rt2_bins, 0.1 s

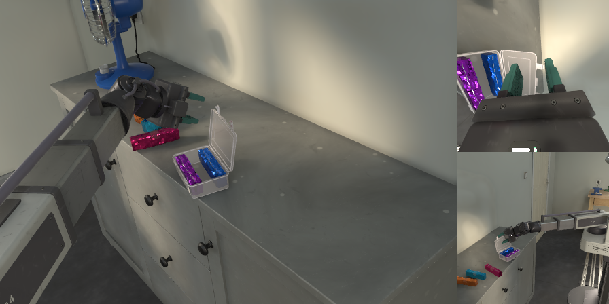R 660 439 159, 86 8 -51, 51 6 86, 42. Base. Camera 170 -412 644, 47 70 -53, 79 -61 -10

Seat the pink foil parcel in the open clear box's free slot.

0 127 134 122 126 137 138 141 128 128 128
